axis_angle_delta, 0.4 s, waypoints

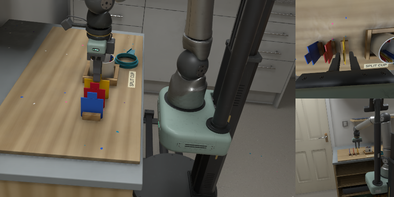R 361 231 96, 0 0 -100, 1 -100 0, 24. Camera 267 1041 569, -6 -83 -55, -99 0 12

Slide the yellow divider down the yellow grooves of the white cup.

position: 0.0 0.0 -0.1; rotation: 0.66 -0.74 -0.13 0.1; gripper: 0.0
